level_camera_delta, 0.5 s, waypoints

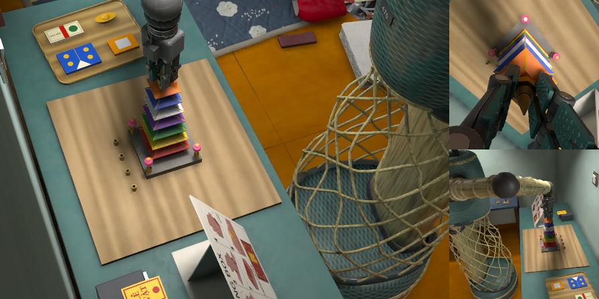R -62 1159 967, 0 100 -1, 80 0 -60, 23. Camera 1478, 6 83 55, 100 -7 0

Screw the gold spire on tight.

R500501500500602499496
